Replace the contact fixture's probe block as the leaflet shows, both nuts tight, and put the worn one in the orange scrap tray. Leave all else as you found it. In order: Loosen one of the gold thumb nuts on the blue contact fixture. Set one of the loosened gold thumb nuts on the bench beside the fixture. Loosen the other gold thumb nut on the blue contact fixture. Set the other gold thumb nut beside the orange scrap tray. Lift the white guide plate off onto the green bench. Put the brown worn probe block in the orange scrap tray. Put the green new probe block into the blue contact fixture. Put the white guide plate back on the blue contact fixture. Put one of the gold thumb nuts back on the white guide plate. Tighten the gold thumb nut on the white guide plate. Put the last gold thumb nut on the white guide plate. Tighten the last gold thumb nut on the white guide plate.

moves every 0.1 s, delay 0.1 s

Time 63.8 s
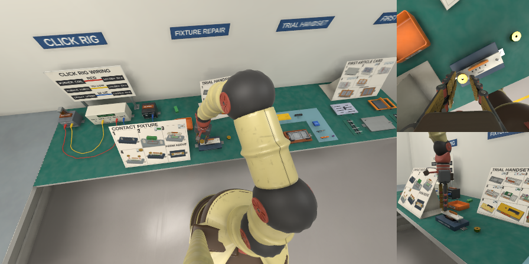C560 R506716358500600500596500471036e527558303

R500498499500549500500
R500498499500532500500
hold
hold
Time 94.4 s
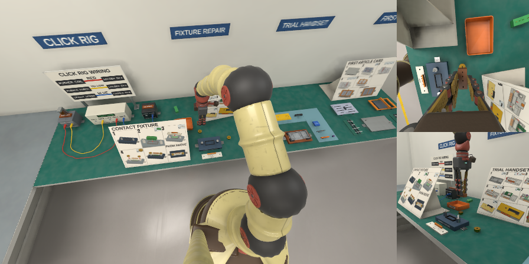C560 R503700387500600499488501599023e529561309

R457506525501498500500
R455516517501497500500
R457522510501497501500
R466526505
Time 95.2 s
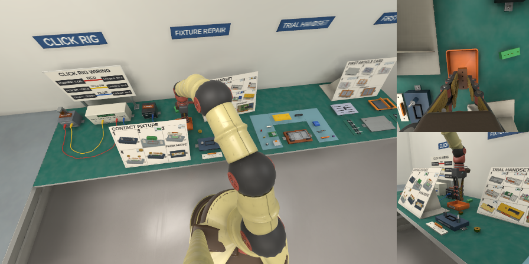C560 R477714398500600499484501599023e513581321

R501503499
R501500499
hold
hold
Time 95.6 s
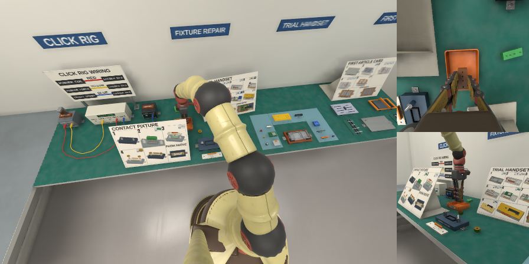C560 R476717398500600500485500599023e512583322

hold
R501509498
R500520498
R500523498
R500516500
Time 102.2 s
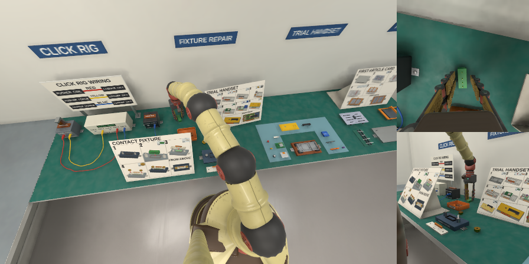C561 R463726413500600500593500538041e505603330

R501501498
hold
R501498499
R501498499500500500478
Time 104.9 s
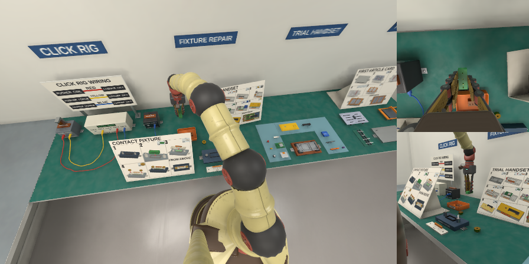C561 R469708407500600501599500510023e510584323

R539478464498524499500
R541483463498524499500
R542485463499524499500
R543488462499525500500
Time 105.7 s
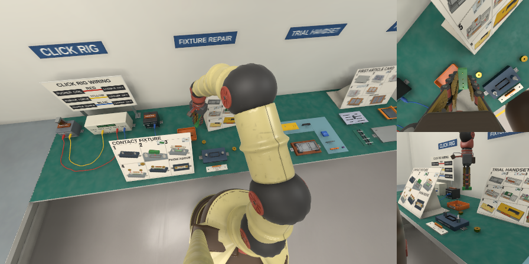C560 R502695379499600501582501443023e529555303

R542498461499526499500
R540502459499526499500
R536506457499526500500
R528514455500524499500
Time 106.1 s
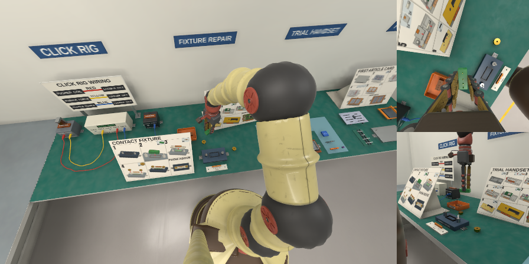C560 R519694363499600501555501416023e537548293

R519521455500522499500
R509525459499518499500
R502525466499514500500
R499519476500510500500
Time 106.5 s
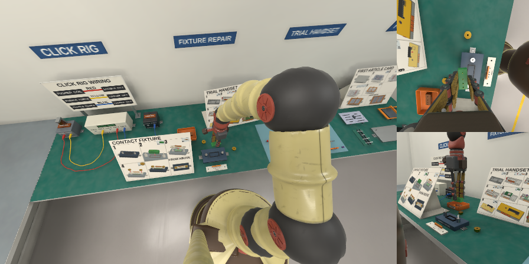C560 R527703346500600500526500403023e540546288

R500512483500506500500
R501506490500503500500
R501503495
hold
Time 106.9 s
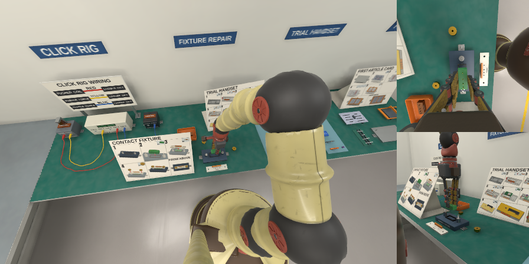C560 R527709338500600500515500401023e539548288

hold
hold
hold
R499509501500499500500
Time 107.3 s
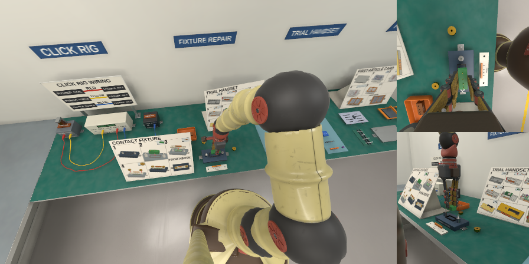C560 R527710338500600500515500401023e539548289

R498519503500498500500
R498522502
R499516501
R501510499
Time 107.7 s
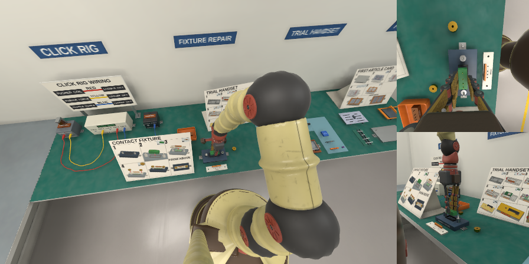C560 R526718339500600499517499401023e538553294

R501504498
R501500498
hold
hold
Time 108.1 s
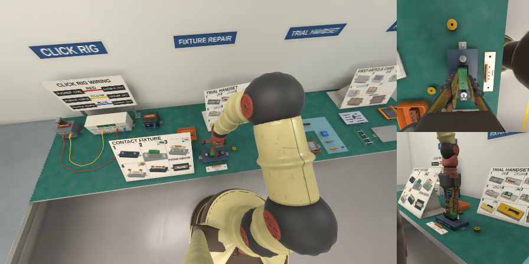C560 R526720339500600500517500401023e537555296

hold
hold
hold
R501499500
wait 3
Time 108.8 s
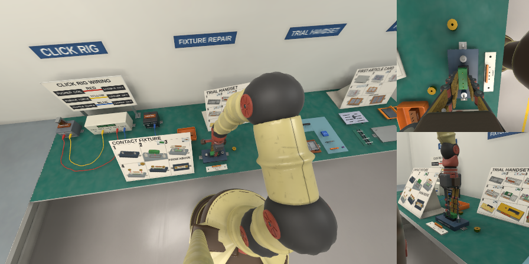C560 R526720339500600500517500401023e537555297

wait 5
R500499498
R501499497
R501501497
R501502498
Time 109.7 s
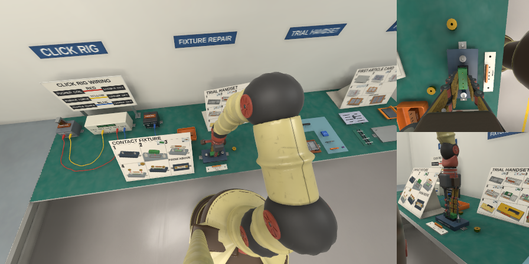C560 R526720339500600500517500401023e537555297

R501504499
R501504499
R500505499
R500504499500500501500
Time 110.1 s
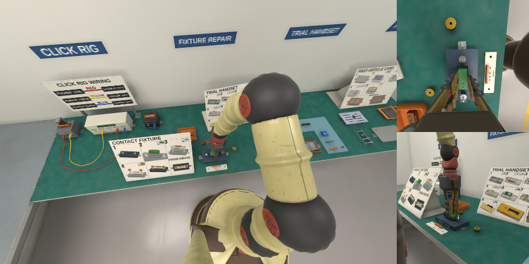C560 R526723339500600500517500401023e537556298

R501498499500500500500
hold
hold
hold
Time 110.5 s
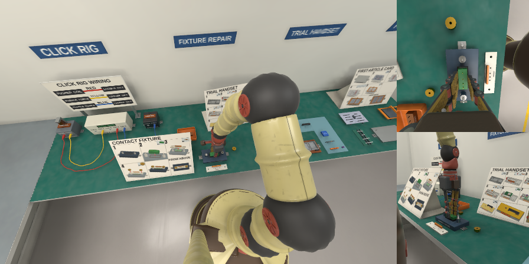C560 R526723339500600500516500401023e537557298

hold
hold
R501499499500500500516
hold
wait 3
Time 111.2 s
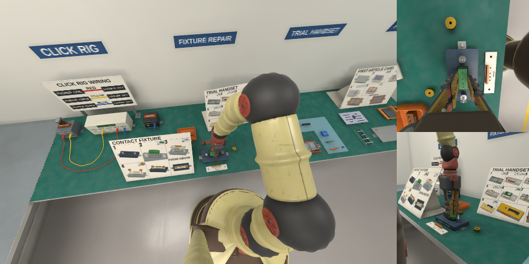C560 R527723339500600500516500401025e537557298

R500498499
hold
R501490499
R501480498501500501506
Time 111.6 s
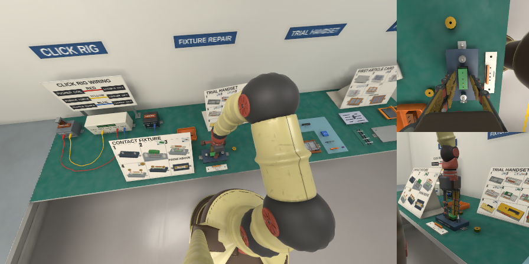C560 R526723339500600500517500401039e536557298

R502472489
R505470475500500500511
R507481462
R508497454499501500515
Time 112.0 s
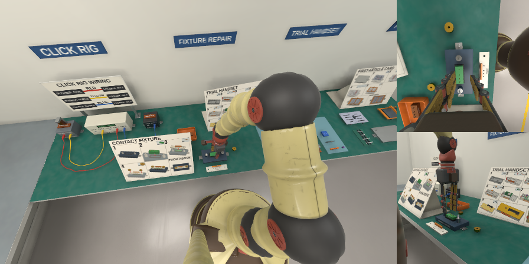C560 R527713334500600501516501401039e539549288

R507514459
R505523473499501500509
R503523486
R501517494500500500500
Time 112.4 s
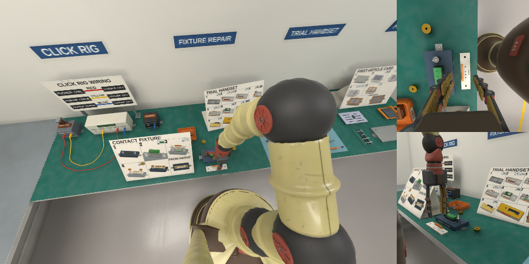C560 R530717320500600500515500401056e539549286

R501510497
R501505498
hold
hold
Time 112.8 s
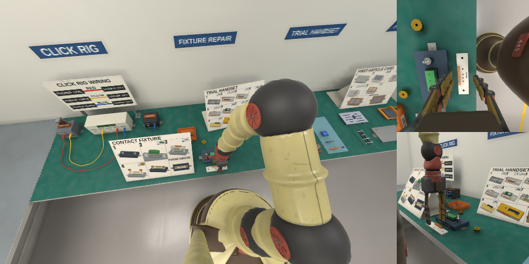C560 R530723318500600500515500401056e538553289

hold
R500508499500500500495
R501517499500500500491
R501518498
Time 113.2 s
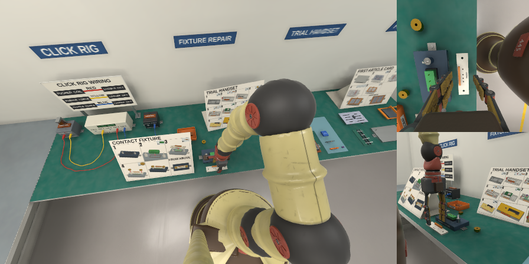C560 R530724318500600500515500401056e537554291

R501513499500500500490
R500508499
R500504500
R501502499500500500490
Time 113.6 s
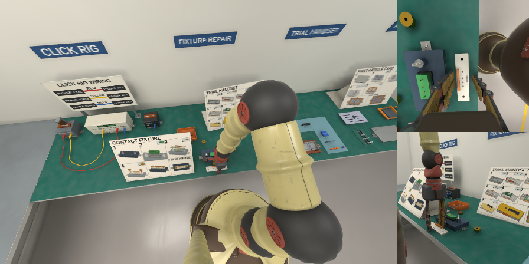C560 R530730318500600500515500401051e536559296

R501502498500500500479
hold
hold
hold
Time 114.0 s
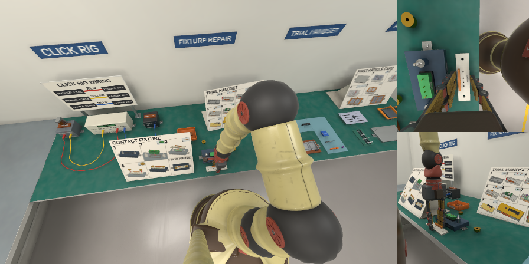C560 R530730318500600501515501401037e536559296

R501502497
hold
hold
R501488497
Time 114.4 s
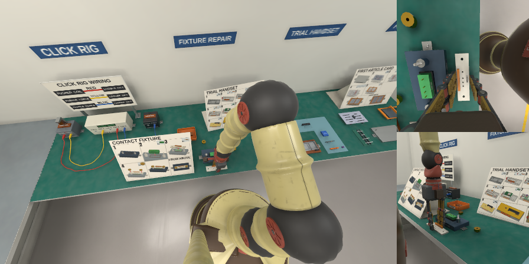C560 R530730318500600501515501401034e536559296

R501473497
R500457502
R499453508
R497463525
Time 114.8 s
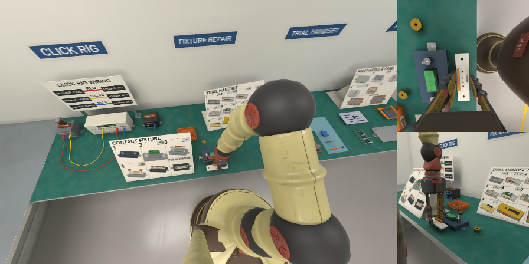C560 R530723317500600501515501401033e538551287

R495479540
R494493544
R494501538
R497505523
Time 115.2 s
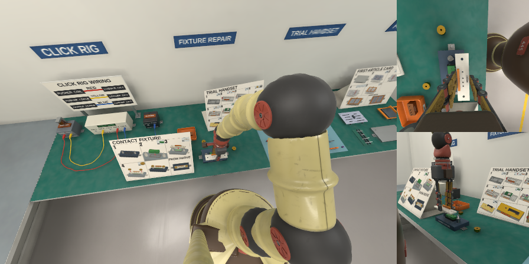C560 R528711332500600499515499401033e539548287

R499506510
R500505502
R501503499
hold
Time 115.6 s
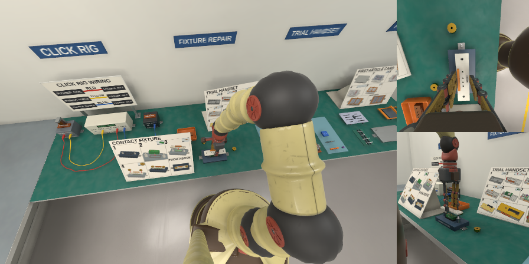C560 R526714338500600500515500401033e538551292

hold
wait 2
R500499499
hold
R501501499
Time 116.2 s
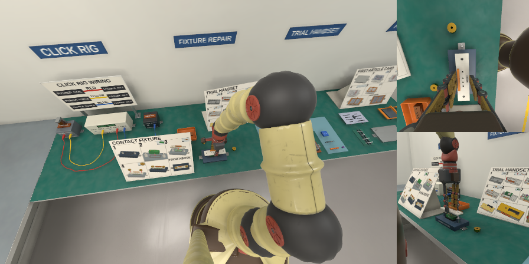C560 R526715339500600500515500401033e538551292

R501503499
R501504499
R501504499
R501504499
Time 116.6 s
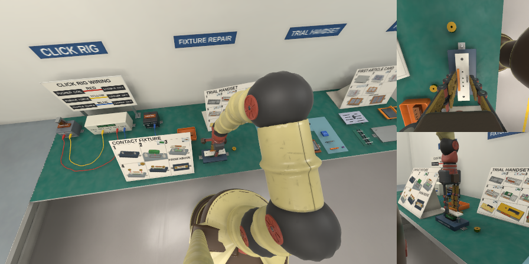C560 R526716339500600500515500401033e538552294

R501505498
R500504498
R500504499
R501504499
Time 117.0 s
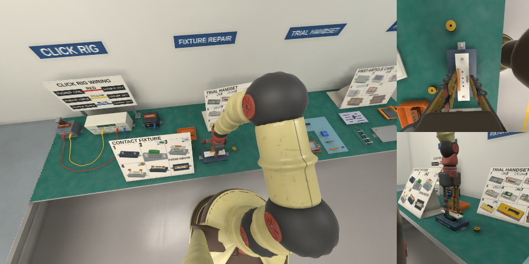C560 R526719339500600500515500401033e537554295

R501504499
R501502499
R501498499
hold
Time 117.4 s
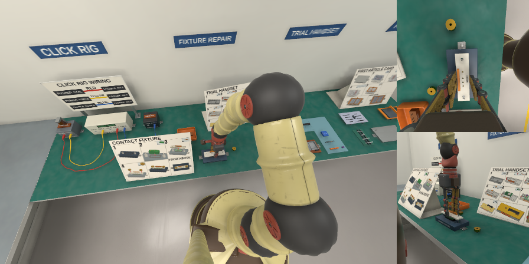C560 R526720339500600500515500401033e537555297

hold
hold
hold
hold
R500499499500500500515
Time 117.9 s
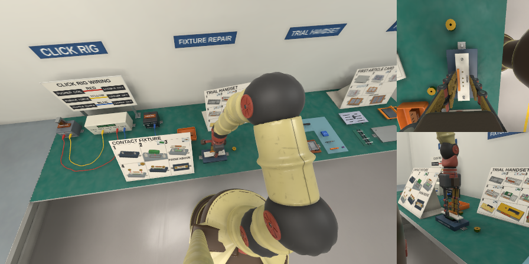C560 R527720339500600500515500401033e537555296

hold
hold
R501498499
hold
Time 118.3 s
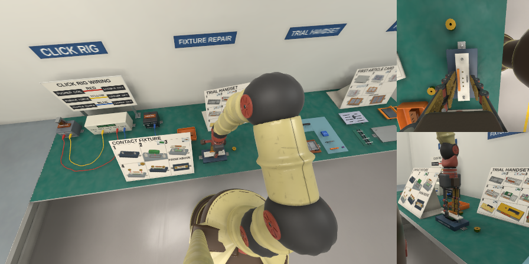C560 R526720339500600500515500401042e537555296

hold
R501495499
R501487499500499500500
R504480500500495500500
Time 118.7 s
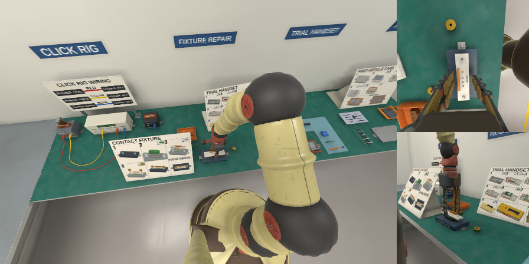C560 R526719339500600500515500401049e537555296

R511477502500489501500
R521481505500484501500
R531488510500482500500
R538496511500482500500
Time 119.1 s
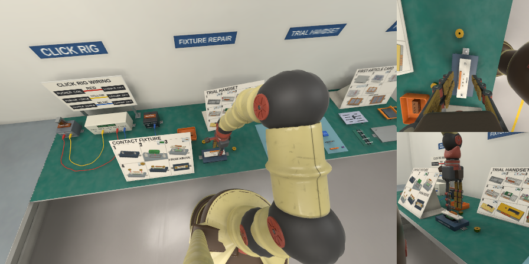C560 R531712340499600501529501404049e541550291

R540499513500482500500
R541499512500482499500
R539500511500481499500
R536503510500481499500
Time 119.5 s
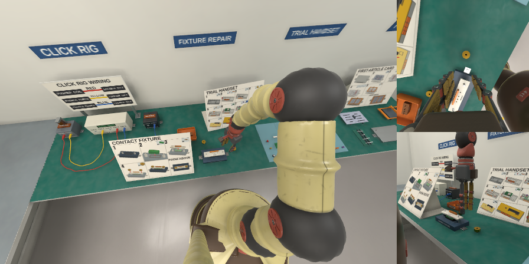C560 R549711346499600500556500417049e549550293

R530510509501482499500
R523516507501483499500
R514519504500485499500
R508518501500488499500
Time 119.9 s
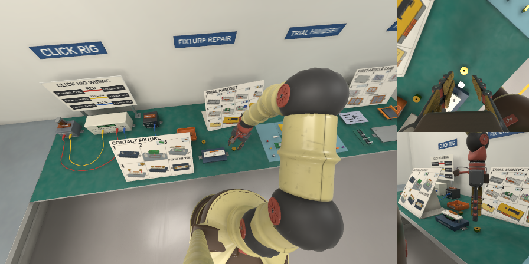C560 R559715350499600500573501432049e556554298

R504514500501491500500
R502509499501495500500
R501505498
R500502499
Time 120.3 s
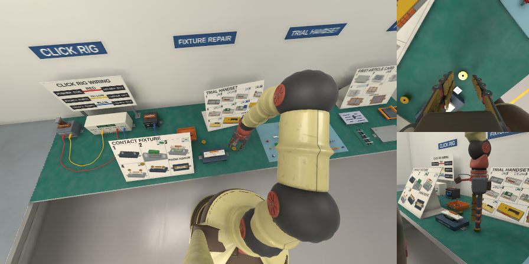C560 R561722350500600500582500443049e557559303

hold
R501499499500499500500
hold
hold
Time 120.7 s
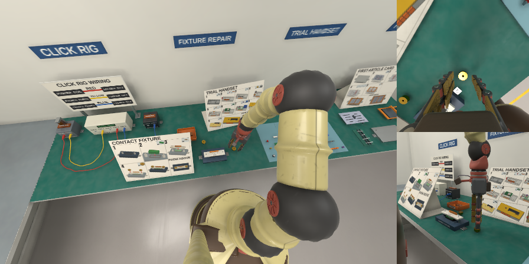C560 R561723350500600500583500444049e557559304

R501505499501500500496
R502511499501500500493
R502511499
R502507500500500500492
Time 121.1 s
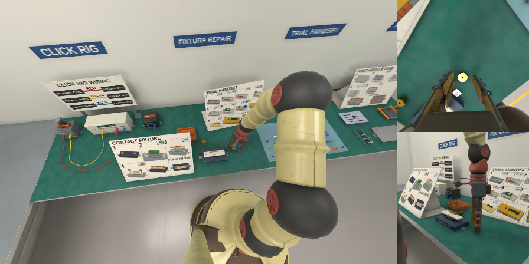C560 R562726350500600500583500444048e557561305

R501504499
hold
R500499499
R500499499500500500477
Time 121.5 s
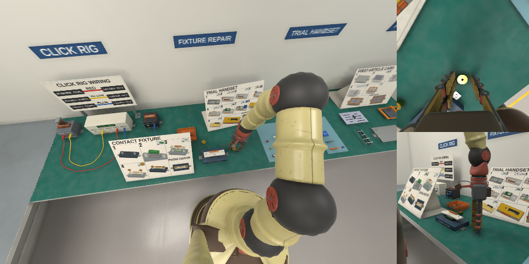C560 R562728350500600500583500444041e558563307

hold
hold
R501498499
hold
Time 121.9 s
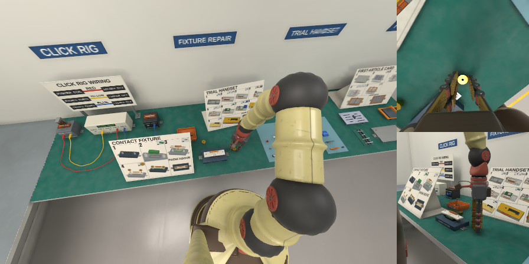C560 R562728350500600500583500444026e558563307

hold
hold
hold
R501488499500496500504
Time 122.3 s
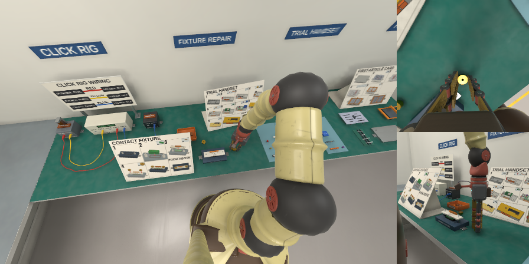C560 R562728350500600500583500444025e558563307

R501476499500490500500
R499466499500485500500
R497465497500482500500
R493469497500481500500
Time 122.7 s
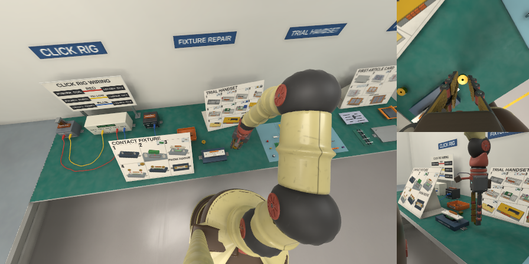C560 R561719350500600500591500458025e557557302

R488475496500481501500
R480484494499481501500
R474491493500480500500
R469496491500480500500
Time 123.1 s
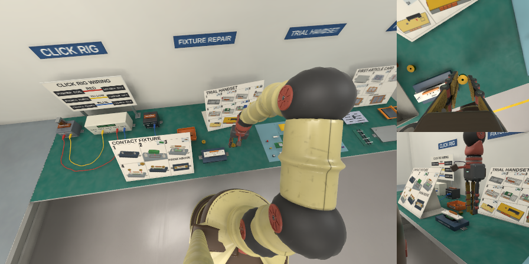C560 R556710349500600501598500481025e553551294

R466498490500481501500
R470501491500483501500
R477504493500485501500
R488505496500489501500
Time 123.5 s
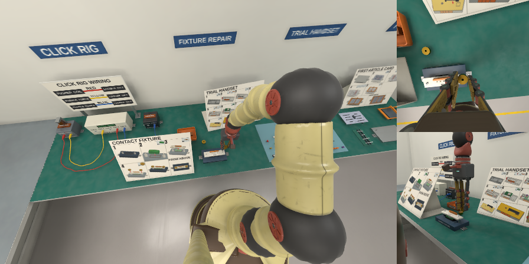C560 R542710345501600500599499511025e547550292

R496504498500493501500
R500502498
R500501498500499500500
hold
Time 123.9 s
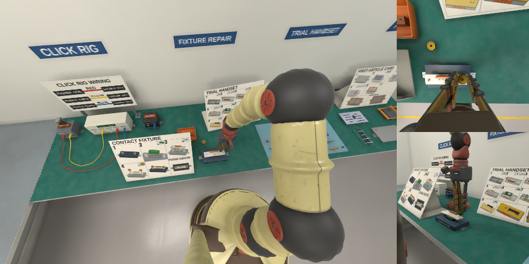C560 R539712345500600500598500520025e545551293

hold
hold
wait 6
R501498498
R502499496
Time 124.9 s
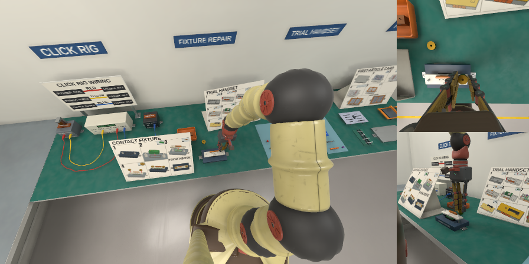C560 R539712345500600500598500520025e545551294

R502499494
R502499494
R502498494
R502498494
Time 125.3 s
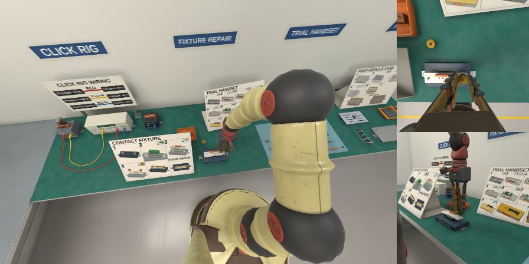C560 R540713343500600500598500520025e545551293

R502499494
R502500496
R501501497
R501503498
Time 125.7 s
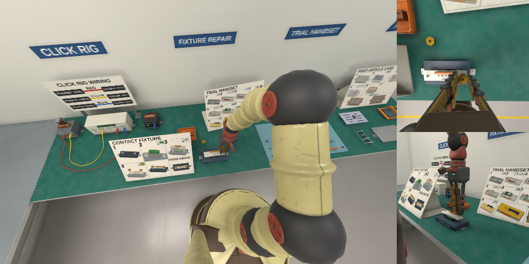C560 R540713341500600500598500520025e545550292

R501504499
R501504499
R501503499
R501503499
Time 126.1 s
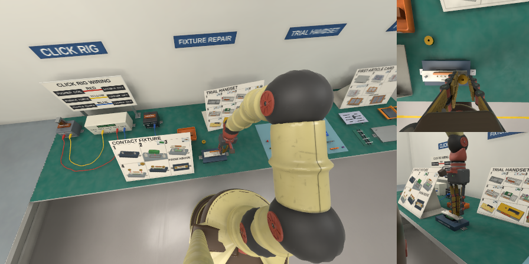C560 R540715341500600500598500520025e545552294

R501502499
R501498499
hold
hold
